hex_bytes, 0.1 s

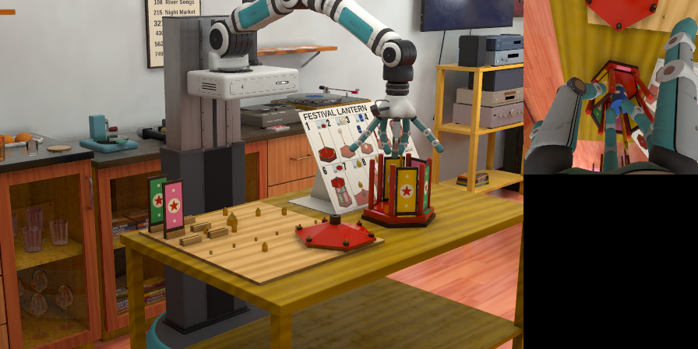R 348 396 1877, -1 100 0, 13 0 99, 34, tips 0 -25 146, 109 -35 133, 15 20 147, -15 20 147, -113 -36 129. Base. Camera 605, 0 24 97, 100 0 0

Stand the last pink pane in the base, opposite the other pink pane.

90D7797C97FF7FD96FC88800800800800800800800800800800800800800800800800800800
